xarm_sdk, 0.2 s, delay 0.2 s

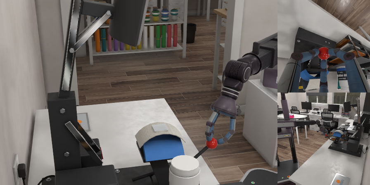R 149 741 202, 9 50 -86, -72 63 29, 30, tips 0 -23 147, 20 11 146, -21 12 147. Camera -298 1859 872, 52 -76 -39, -83 -56 -1
arm.set_servo_cartesian([149.1, 740.9, 202.4, 161.2, 24.5, -139.4])
arm.set_gripper_position(182)
arm.move_thumb(0.0, -23.2, 146.8)
arm.move_index(19.8, 11.1, 146.4)
arm.move_middle(-20.7, 11.6, 147.1)

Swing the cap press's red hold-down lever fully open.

arm.set_servo_cartesian([145.0, 737.1, 188.0, 165.7, 18.7, -137.7])
arm.set_gripper_position(292)
arm.move_thumb(0.0, -34.0, 146.9)
arm.move_index(30.0, 17.4, 147.0)
arm.move_middle(-31.2, 18.7, 146.6)
